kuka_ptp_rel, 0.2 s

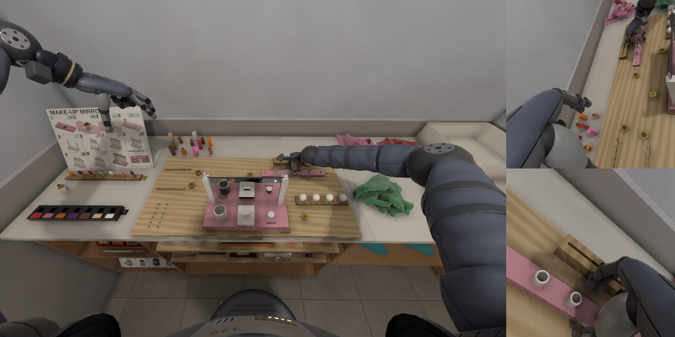R joints 84 30 -118 74 51 -38 73, 667 -189 845, -1 0 -100, 100 2 -1, 50, tips 15 14 124, 24 79 125, 6 79 126, -10 39 64, -21 38 58. L joints 105 66 -87 83 114 -75 -32, 563 356 1183, 0 0 -100, -64 77 0, 96, tips 16 13 123, 24 -106 124, 6 -106 125, -10 -40 66, -21 -39 59. Torso joints 746. Base. Head 0 48. Camera 129 0 1456, 67 0 -74, 0 -100 0

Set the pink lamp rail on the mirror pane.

R: PTP_REL {A1 -0.94, A2 0.18, A3 0.13, A4 -0.31, A5 -1.70, A6 0.94, A7 0.55}
R: GRIP(49.7)
R: SET_ring({ring_x 0.1, ring_y 0.1, ring_z 0.9})
R: SET_little({little_x -0.9, little_y 0.8, little_z 1.3})
